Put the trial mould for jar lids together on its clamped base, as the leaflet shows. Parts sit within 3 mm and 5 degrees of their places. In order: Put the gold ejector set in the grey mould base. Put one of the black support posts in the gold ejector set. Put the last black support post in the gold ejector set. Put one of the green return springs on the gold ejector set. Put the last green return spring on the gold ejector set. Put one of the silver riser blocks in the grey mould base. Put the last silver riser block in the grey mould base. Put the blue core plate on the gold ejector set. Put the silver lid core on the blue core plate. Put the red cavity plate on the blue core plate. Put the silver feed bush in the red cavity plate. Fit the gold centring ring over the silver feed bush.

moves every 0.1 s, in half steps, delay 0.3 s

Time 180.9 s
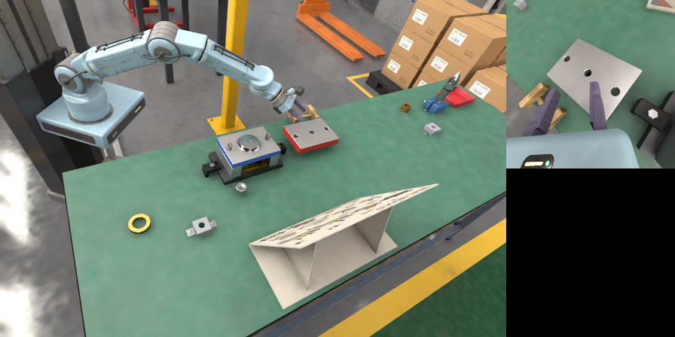C548 R562666462582552475469505405048e442616475

R504510530520496498500e501502502
R504508535520496498500e502502503
R505506536520496495500e502502503
R504506539523496496500e501502502
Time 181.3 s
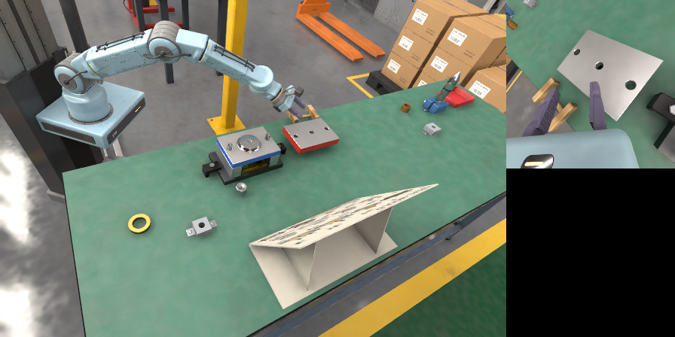C548 R563668468583553484471516405048e443616476

R504504539525496495500e501502502
R505500541524496493500e502502503
R507498540526496492500e500502504
R507496540527498491500
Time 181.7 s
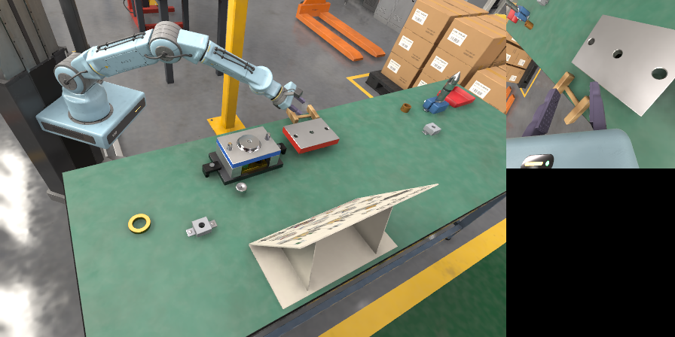C548 R564669476585553495475532409048e443617477

R508494537527500491500
R508490537529500490500
R507488533530502488500
R508486530530504488500e501502506
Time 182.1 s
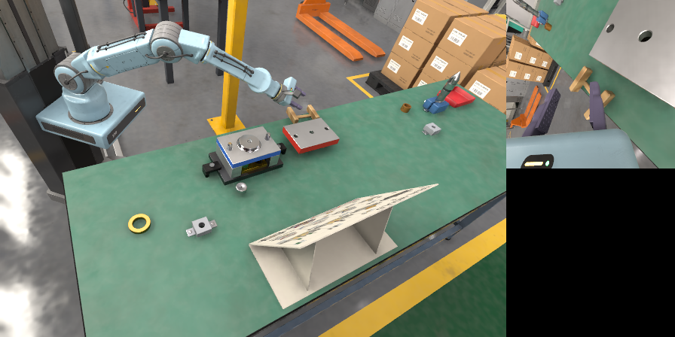C548 R565668485588547506479550416048e444617478

R509484527528506489500e503504501
R508484518528508489500e503504501
R507482517527510487500e503504505
R509482511527512487500e501504506
